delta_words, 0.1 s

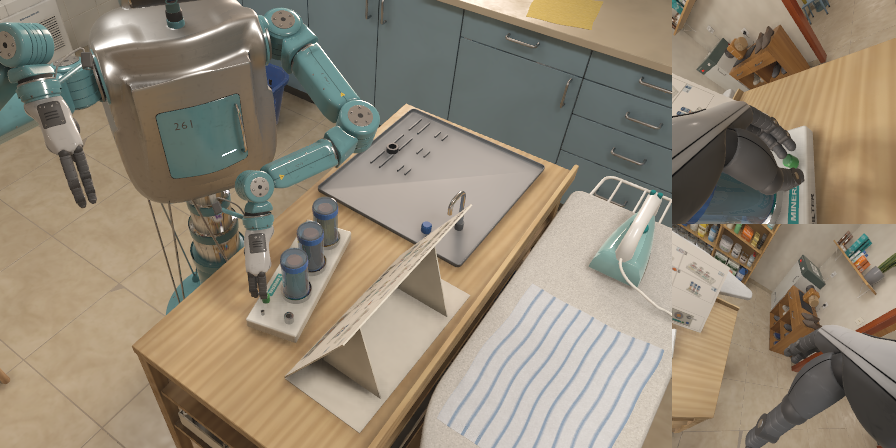R -430 699 792, 0 100 0, 43 0 -90, 96, tips 15 -12 123, 21 106 124, 4 106 125. L -172 1074 858, 0 100 0, -15 0 99, 24, tips 15 -27 125, 24 -66 126, 7 -66 126. Base. Camera 1142, 0 72 70, 100 0 0

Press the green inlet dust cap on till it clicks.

R right 0 L left 1 down 9 away 1 tipaway 0 close 1t500500500i500499500m500500500 B500500500
